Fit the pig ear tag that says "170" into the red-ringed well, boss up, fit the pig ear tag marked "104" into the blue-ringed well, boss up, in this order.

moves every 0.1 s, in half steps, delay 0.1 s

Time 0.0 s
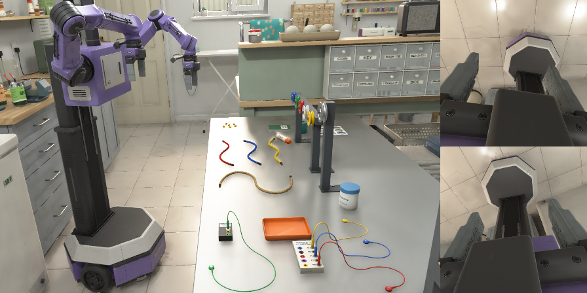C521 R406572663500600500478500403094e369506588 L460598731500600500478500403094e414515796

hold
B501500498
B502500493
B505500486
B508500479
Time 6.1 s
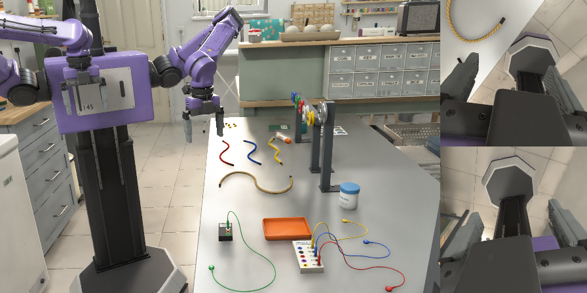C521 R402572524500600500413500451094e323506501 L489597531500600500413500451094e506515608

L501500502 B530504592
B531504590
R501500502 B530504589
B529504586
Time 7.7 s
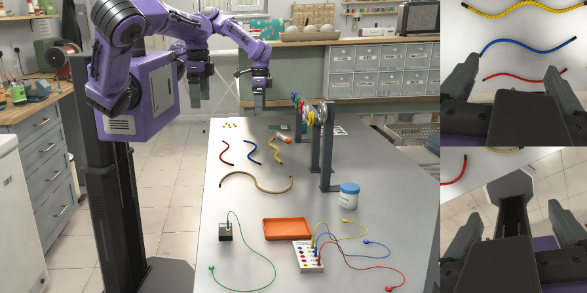C521 R483572538500600500480500402094e448506463 L535598608500600500480499402094e487515672

B510502530
B508502525
L499500498 B506502519
B504502512
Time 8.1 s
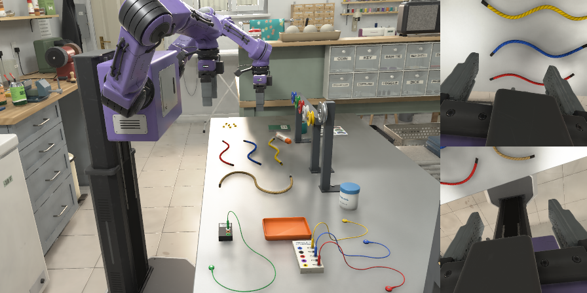C521 R489572542500600500487500401094e460506464 L535598616500600499488499401094e483515676

hold
L499498498
hold
hold
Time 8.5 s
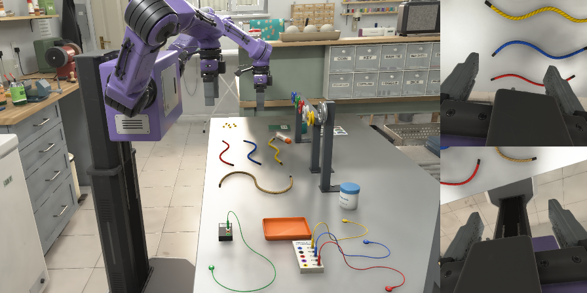C521 R490572543500600500488500401094e461506464 L535597616500600500488500401094e483515676

R500500500
hold
hold
hold
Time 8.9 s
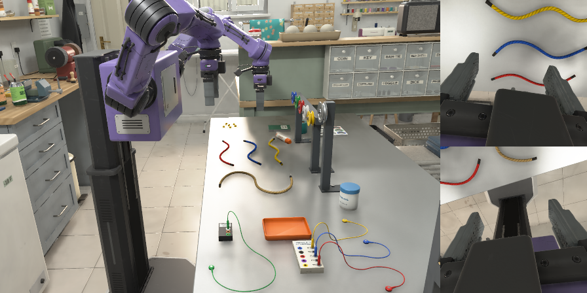C521 R490572543500600500488500401094e461506465 L535597617500600500488500401094e483515676

L491504521500496500497 B500500500
L480510544500494500484
L467516571500492500500
L461518588500492500486e435564579
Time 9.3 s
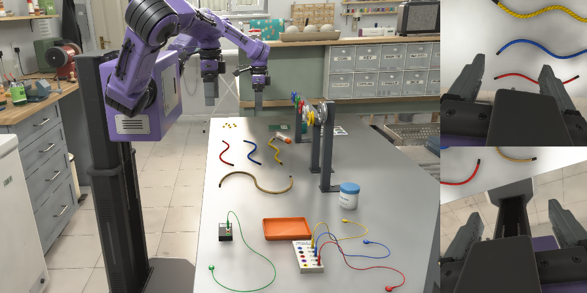C521 R490572543500600500488500401094e461506464 L533599623500600500491500400078e478517682

L458520592500492500500e433600587
L460520587501492502500e432640590
L462520579503492501487e437690578
L466520572503494501500e446726551
